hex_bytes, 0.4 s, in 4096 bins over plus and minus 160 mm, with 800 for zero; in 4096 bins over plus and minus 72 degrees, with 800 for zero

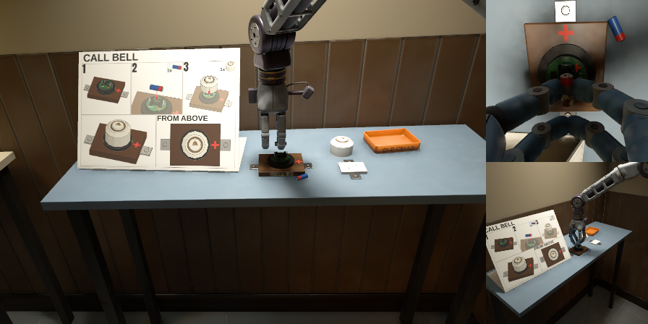R 52 387 758, 0 100 0, -4 0 -100, 3, tips 18 -9 146, 18 10 146, -18 5 145, -18 -4 145. Camera 456, -3 50 87, 100 5 0

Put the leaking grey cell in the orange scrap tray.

8D17B87F781F7F8880FFF800800800800800800800800800800800800
